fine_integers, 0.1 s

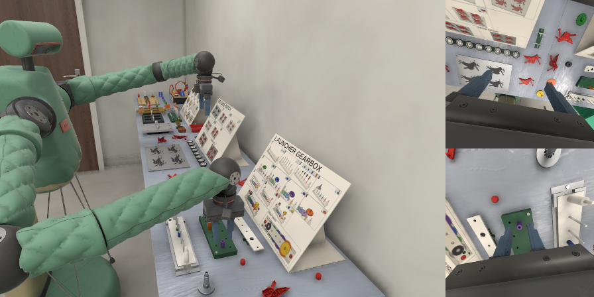R 659 -598 58, 0 -1 -100, -100 -3 0, 31. L 729 -24 300, 0 0 -100, 0 -100 0, 110. Base. Camera 452 -1259 613, 27 89 -37, 96 -28 3
65855,-59849,5840,22521,-21871,119,3129,72919,-2365,30022,-31388,-8,28,11000,0,0,0

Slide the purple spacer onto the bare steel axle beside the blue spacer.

65927,-59816,4093,22519,-21872,118,3129,72948,-2382,29995,-31396,-8,34,11000,6,-1,-4
